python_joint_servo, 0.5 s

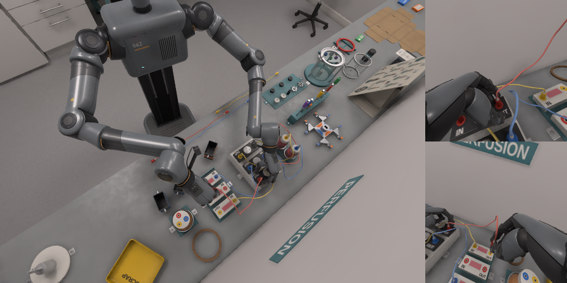R joints 66 45 -56 87 65 -56 53, 709 -43 1036, -6 36 -93, 99 16 0, 0, tips 17 42 122, 25 61 126, 6 38 117, -14 43 56. L joints 44 47 -50 79 48 -39 60, 740 203 886, 12 -41 -90, -98 -17 -5, 32, tips 16 -23 123, 26 -71 125, 6 -71 124, -13 -40 66. Torso joints 665. Base. Camera 809 -139 1780, -33 23 -92, 46 89 6
right.servo_j([1.153, 0.784, -0.976, 1.522, 1.130, -0.981, 0.919])
right.gripper.move(0.000)
right.move_thumb(0.017, 0.042, 0.122)
right.move_index(0.025, 0.061, 0.126)
right.move_middle(0.006, 0.038, 0.117)
right.move_ring(-0.014, 0.043, 0.056)
left.servo_j([0.773, 0.825, -0.873, 1.372, 0.830, -0.684, 1.043])
left.gripper.move(0.032)
left.move_thumb(0.016, -0.023, 0.123)
left.move_index(0.026, -0.071, 0.125)
left.move_middle(0.006, -0.071, 0.124)
left.move_ring(-0.013, -0.040, 0.066)
torso.move(0.665)
base.move(0.000, 0.000, 0.000)

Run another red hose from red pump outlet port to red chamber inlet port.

right.servo_j([1.128, 0.625, -1.039, 1.441, 0.988, -0.907, 1.009])
right.move_thumb(0.025, 0.081, 0.098)
right.move_index(0.022, 0.023, 0.104)
right.move_middle(0.006, 0.030, 0.110)
right.move_ring(-0.013, 0.043, 0.056)
left.servo_j([0.768, 0.929, -0.826, 1.464, 0.917, -0.732, 1.003])
left.move_index(0.025, -0.072, 0.125)
